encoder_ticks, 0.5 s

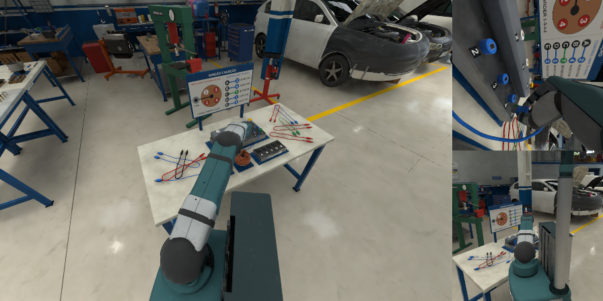R joints 105 68 54 0 -52, -166 -800 940, -58 -35 -73, 42 -90 10, 5, tips 16 33 124, 16 61 125, 6 45 63. Torso joints 673. Base. Head -85 45. Camera -53 91 1628, 6 -71 -71, -100 -9 0
3238,2824,2658,2048,1454,5,16,33,124,16,61,125,6,45,63,673,0,0,2048,1081,2558

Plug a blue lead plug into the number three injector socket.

3236,2825,2657,2049,1455,0,17,45,120,17,50,122,6,45,63,673,-67,-5,2149,1080,2558
